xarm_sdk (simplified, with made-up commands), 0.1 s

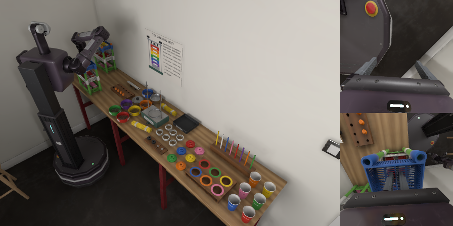R 393 -56 1041, 1 0 -100, -82 57 -1, 15. L 74 293 393, 0 0 -100, 0 100 0, 110. Base. Camera -1187 -1265 2101, 72 20 -66, 26 -96 0
right.set_servo_cartesian([393.2, -56.1, 1041.3, -179.6, 0.0, -125.1])
right.set_gripper_position(116)
left.set_servo_cartesian([74.2, 293.4, 392.8, -180.0, -0.1, -180.0])
left.set_gripper_position(850)
base.move(0.0, 0.0, 0.0)

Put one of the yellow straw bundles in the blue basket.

right.set_servo_cartesian([393.7, -56.7, 1054.7, -179.6, 0.0, -125.1])
left.set_servo_cartesian([74.1, 293.4, 392.9, -180.0, -0.1, -180.0])
base.move(0.0, 0.2, 0.0)
